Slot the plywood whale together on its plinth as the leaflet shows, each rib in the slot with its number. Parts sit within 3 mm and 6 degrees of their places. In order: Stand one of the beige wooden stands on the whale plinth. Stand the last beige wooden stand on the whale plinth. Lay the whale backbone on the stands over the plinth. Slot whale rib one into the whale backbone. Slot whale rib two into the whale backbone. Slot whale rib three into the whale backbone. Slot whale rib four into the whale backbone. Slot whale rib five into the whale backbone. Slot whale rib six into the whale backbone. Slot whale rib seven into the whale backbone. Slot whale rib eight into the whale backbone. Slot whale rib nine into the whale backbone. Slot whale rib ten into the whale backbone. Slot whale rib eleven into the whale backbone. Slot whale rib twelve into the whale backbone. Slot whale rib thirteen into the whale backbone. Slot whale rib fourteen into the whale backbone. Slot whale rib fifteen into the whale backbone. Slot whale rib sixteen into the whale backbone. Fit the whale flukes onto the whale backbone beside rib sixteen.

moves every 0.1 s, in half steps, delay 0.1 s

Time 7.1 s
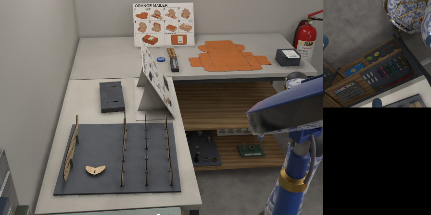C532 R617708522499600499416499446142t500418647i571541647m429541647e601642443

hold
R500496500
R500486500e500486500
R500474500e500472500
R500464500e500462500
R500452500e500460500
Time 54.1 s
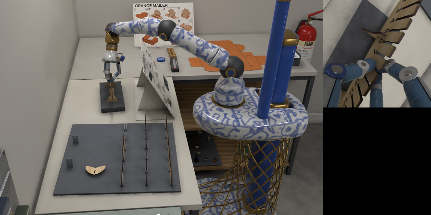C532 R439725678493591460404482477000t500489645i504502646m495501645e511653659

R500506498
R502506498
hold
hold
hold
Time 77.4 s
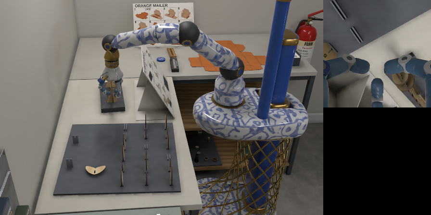C532 R452715619500600502442498581024t500480632i517510633m483510632e531635602

R517512425498462500500
R517514427498464500500
R517514427498464500500
R517514429500462500500
R517514427500462498500e513508474
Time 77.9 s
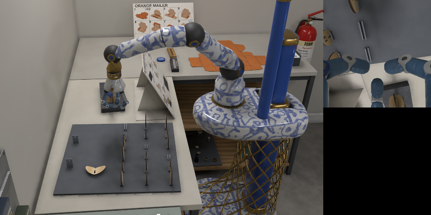C532 R456719598500600501417499556024t500480632i517510633m483510632e535634597

R517514427498464498500e509512474
R517518427498464500500
R517518429498462500500
R517518429500462500500
R517520429500464500500
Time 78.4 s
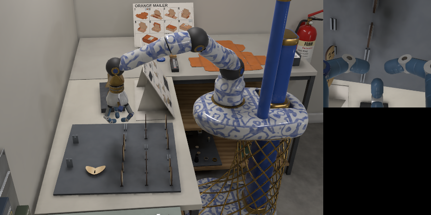C532 R461723578500600501403500522024t500480632i517510633m483510632e538637591

R517526429498468500500
R517530429498472500500
R512534442498482500500
R509534460
R505522480
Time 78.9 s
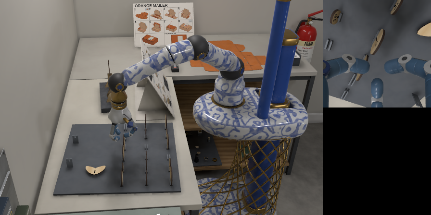C532 R465731559500600500400500495024t500480632i517510633m483510632e538643585

hold
R500500500
R500500502500500500500
hold
hold
R500512502
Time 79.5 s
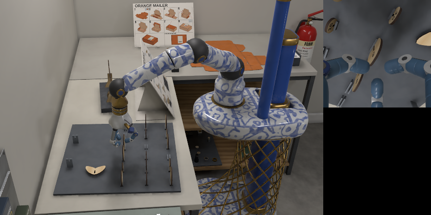C532 R465734557500600500400500495024t500480632i517510633m483510632e538644584

R500526502500500498500t500503500i498499500m502499500
R500532502t500506500i496497500m504498500
R500530502
R502524502t500504500i496497500m504498500
R502516500t500504500i496498500m504497500
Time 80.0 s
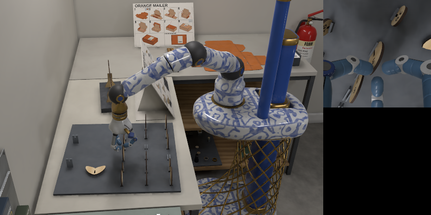C532 R465741557501600500400501495015t500485632i514508633m486508632e536647583

R502508500t500504500i496498500m504497500
Rt500504500i495498500m504497500
Rt500499500i498499500m504497500
R500500500i501500500m504497500
Rm505497500
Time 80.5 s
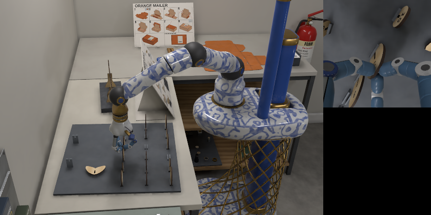C532 R466742557501600500400501495006t500488633i509506633m491506633e536648583

Rt500504497i495497496m504497496
R500498500t500513492i484491487m513492487
R500488500t500519486i477487478m520487477
R500476500t500520484i477486475m522486473
R500460500i477485475m522485474e510486502
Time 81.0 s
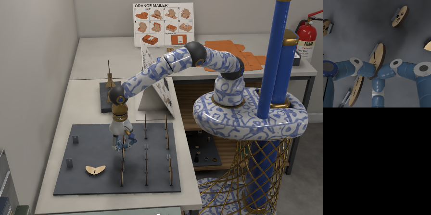C532 R466741557501600500400501495001t500489632i506505631m495505631e536647583

R500450502e512482504
R502446500e510480508
R500448500e508482508
R500468500e504492504
R500490500
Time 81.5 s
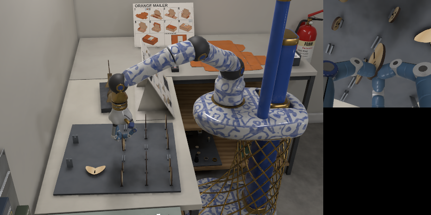C532 R466729557501600500400501495001t500489632i506505631m495505632e539643584

hold
hold
R497478516500502500500
R493456534500506500500
R488452556500516500500
R484460567500528500500
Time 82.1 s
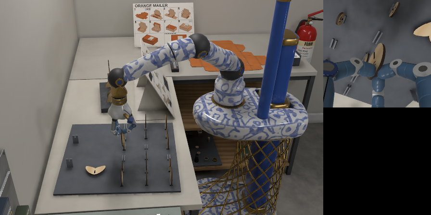C532 R465723561501600500400501497001t500489632i506505631m495505632e539640587

R483466571500534500500
R483472571502534500500
R483476571502536500500
R484478569502536500500
R485480572502536500500e496492514
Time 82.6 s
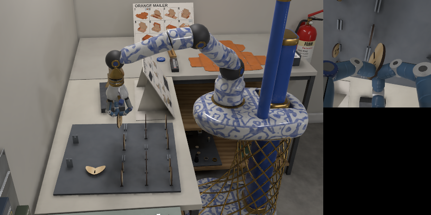C532 R461714580500600500404500527001t500489632i506505631m495505632e539633594

R483480571502536500500e494494514
R483480571502536500500e491494518
R483482573500536500500e489496520
R485482572500534500500
R483482571502534502500
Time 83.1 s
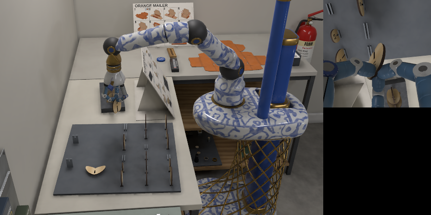C532 R457708599500600500418500558001t500489632i506505631m495505632e537631599

R483484573502536502500
R483484575502536500500
R483486573502536500500
R483486573502536500500
R483486573502536502500
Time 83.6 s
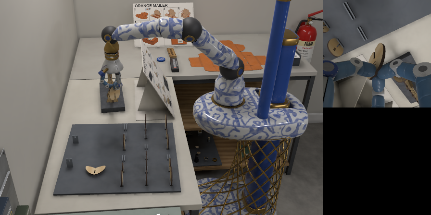C532 R453704618500600502439499580001t500489632i506505631m495505632e532631605

R483488573502536502500
R483492573502536500500
R483494573502534500500e471518525
R483498577500526502500e471520529
R483504577500518502500e471518535
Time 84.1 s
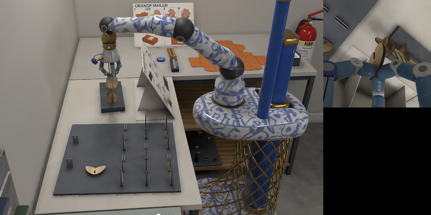C532 R448701640501600503473497596001t500489632i506505631m495505632e525635613

R486518562502510500500
R491526540
R495520518
R500506506500500502500
hold
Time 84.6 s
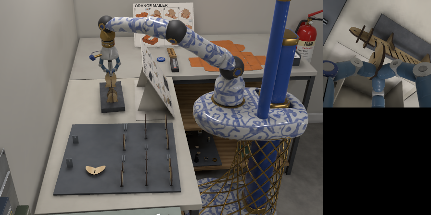C532 R445705654501600503482497598001t500489632i506505631m495505632e519639619

hold
R500508500
R502518500
R502522498
R500522498
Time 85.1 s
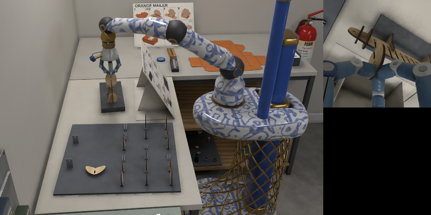C532 R445707654500600503482497598001t500489632i506505631m495505632e519639618

R500526500
R500532500
R502534500
R502534500t500515488i482488481m518488481
R500534500t500506497i493495495m507495495
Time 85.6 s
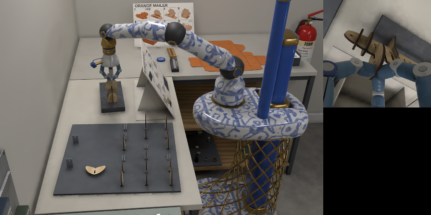C532 R445715654500600503482497598001t500489632i506505631m495505632e518641617

R500532500t500499500i500500501m499500500
R500524500t500498500i501501500m499501500
R500514500t500498500i502501500m499501500
R500506502t500498499i502501499m499501499
R500500504t500496500i505502500m495503500
